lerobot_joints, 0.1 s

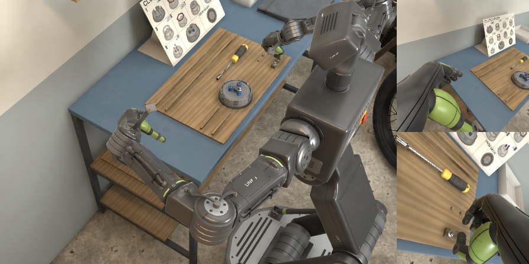R joints 32 85 -57 123 34 -66 63, 378 -428 97, -12 -22 -97, 96 -25 -6, 6, tips 18 32 106, 18 62 107, 7 43 75, -10 40 66, -21 39 60. L joints -16 104 19 101 146 -55 -5, 424 305 358, -21 -61 -77, -94 33 -1, 96, tips 15 12 123, 21 -106 124, 4 -106 125, -13 -107 122, -28 -104 102. Torso joints 466. Base. Camera -167 980 1434, 34 -53 -78, -84 -55 1
{"right_j1.pos": 31.7, "right_j2.pos": 85.4, "right_j3.pos": -56.6, "right_j4.pos": 123.5, "right_j5.pos": 34.4, "right_j6.pos": -66.0, "right_j7.pos": 63.3, "right_grip.pos": 6, "right_thumb_x.pos": 17.8, "right_thumb_y.pos": 31.9, "right_thumb_z.pos": 106.1, "right_index_x.pos": 18.2, "right_index_y.pos": 62.3, "right_index_z.pos": 107.3, "right_middle_x.pos": 6.6, "right_middle_y.pos": 43.3, "right_middle_z.pos": 74.6, "right_ring_x.pos": -9.9, "right_ring_y.pos": 40.3, "right_ring_z.pos": 65.9, "right_little_x.pos": -21.4, "right_little_y.pos": 39.0, "right_little_z.pos": 59.7, "left_j1.pos": -16.4, "left_j2.pos": 103.8, "left_j3.pos": 18.8, "left_j4.pos": 100.9, "left_j5.pos": 146.1, "left_j6.pos": -55.1, "left_j7.pos": -4.9, "left_grip.pos": 100, "left_thumb_x.pos": 15.0, "left_thumb_y.pos": 12.0, "left_thumb_z.pos": 123.1, "left_index_x.pos": 21.1, "left_index_y.pos": -105.7, "left_index_z.pos": 124.2, "left_middle_x.pos": 4.0, "left_middle_y.pos": -106.2, "left_middle_z.pos": 125.3, "left_ring_x.pos": -12.5, "left_ring_y.pos": -106.9, "left_ring_z.pos": 121.5, "left_little_x.pos": -28.1, "left_little_y.pos": -104.4, "left_little_z.pos": 102.2, "t1.pos": 465.6, "forward.pos": 0.0, "left.pos": 0.0, "turn_left.pos": 0.0}

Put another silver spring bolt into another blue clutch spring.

{"right_j1.pos": 29.6, "right_j2.pos": 82.3, "right_j3.pos": -58.0, "right_j4.pos": 117.6, "right_j5.pos": 30.4, "right_j6.pos": -69.7, "right_j7.pos": 68.2, "right_grip.pos": 7, "right_thumb_x.pos": 17.8, "right_thumb_y.pos": 31.6, "right_thumb_z.pos": 106.3, "right_index_x.pos": 18.3, "right_index_y.pos": 62.3, "right_index_z.pos": 107.4, "right_middle_x.pos": 6.5, "right_middle_y.pos": 43.5, "right_middle_z.pos": 73.8, "right_ring_x.pos": -10.1, "right_ring_y.pos": 40.7, "right_ring_z.pos": 65.6, "right_little_x.pos": -21.2, "right_little_y.pos": 39.0, "right_little_z.pos": 59.9, "left_j1.pos": -16.4, "left_j2.pos": 103.8, "left_j3.pos": 18.8, "left_j4.pos": 100.9, "left_j5.pos": 146.1, "left_j6.pos": -55.1, "left_j7.pos": -4.9, "left_grip.pos": 100, "left_thumb_x.pos": 15.0, "left_thumb_y.pos": 12.0, "left_thumb_z.pos": 123.1, "left_index_x.pos": 21.1, "left_index_y.pos": -105.6, "left_index_z.pos": 124.2, "left_middle_x.pos": 4.0, "left_middle_y.pos": -106.2, "left_middle_z.pos": 125.3, "left_ring_x.pos": -12.6, "left_ring_y.pos": -106.9, "left_ring_z.pos": 121.5, "left_little_x.pos": -28.2, "left_little_y.pos": -104.4, "left_little_z.pos": 102.2, "t1.pos": 465.5, "forward.pos": 0.0, "left.pos": -0.1, "turn_left.pos": 0.0}
